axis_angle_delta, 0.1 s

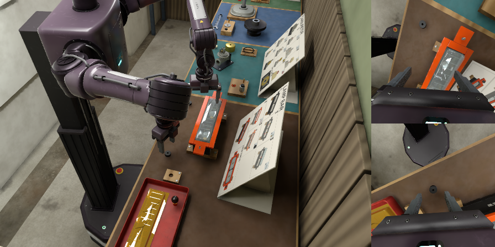R 291 -119 68, 0 0 -100, 51 86 0, 57. L 424 73 140, 0 0 -100, 99 11 0, 110. Base. Camera 415 -850 950, -5 69 -72, 100 7 0

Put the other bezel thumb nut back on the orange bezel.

right position: 0.0 0.0 0.0
left position: -2.5 4.9 0.0; rotation: 0.00 0.04 1.00 15.0
base: 0.0 0.0 0.0
